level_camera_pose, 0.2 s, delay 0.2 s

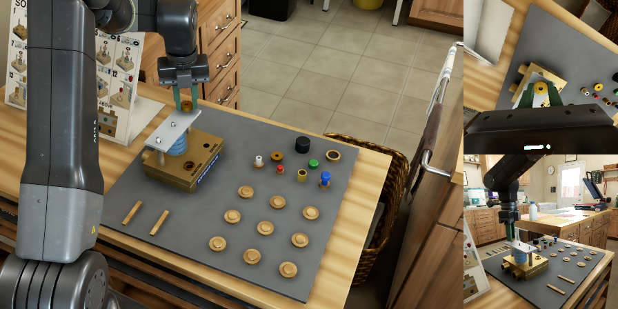R -111 700 872, 0 100 0, 99 0 13, 27. Base. Camera 1677, 0 71 71, 100 1 0
R472675468500600500599500513027 B500500500

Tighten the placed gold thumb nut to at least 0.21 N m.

R472675468500600500599500511038
